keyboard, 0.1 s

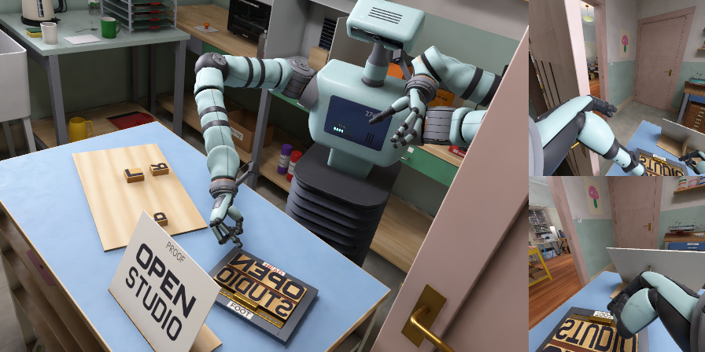R 41 635 689, 62 63 -47, -60 0 -80, 0, tips 18 37 68, 15 40 104, 5 37 62. L 303 358 773, -69 69 -22, -22 10 97, 81, tips 13 10 103, 18 -89 104, 3 -89 105. Base. Camera 771, 8 55 83, 99 -15 0

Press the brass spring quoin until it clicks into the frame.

R> a1 r3 w2 L> d1
